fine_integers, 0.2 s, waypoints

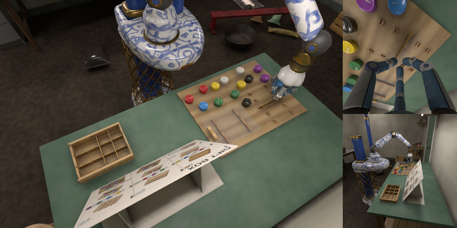R 516 304 862, 1 -2 -100, 100 0 1, 14, tips 0 -15 147, 13 8 146, -13 8 147. Base. Camera 749 -318 1511, -46 25 -85, 47 88 0
51623,30371,86177,22107,22093,-104,1395,0,-1485,14682,1296,776,14631,-1293,754,14663,0,0,0

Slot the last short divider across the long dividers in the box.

51666,30570,86020,22229,21979,-6,1388,0,-1482,14685,1277,779,14631,-1204,770,14592,-1,3,1
